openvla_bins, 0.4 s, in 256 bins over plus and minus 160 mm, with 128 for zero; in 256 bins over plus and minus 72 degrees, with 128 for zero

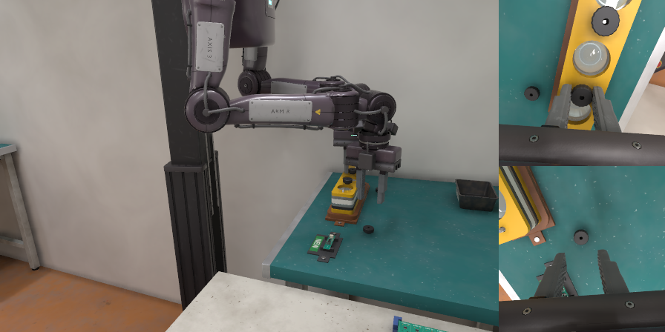R 284 70 870, 5 95 31, 78 16 -61, 36. L 299 9 1078, 5 95 31, -97 -3 24, 24. Base. Camera 446, -5 -95 -31

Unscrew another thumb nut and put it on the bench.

128 128 128 128 128 128 84 127 128 128 123 46 101 36 128 128 128
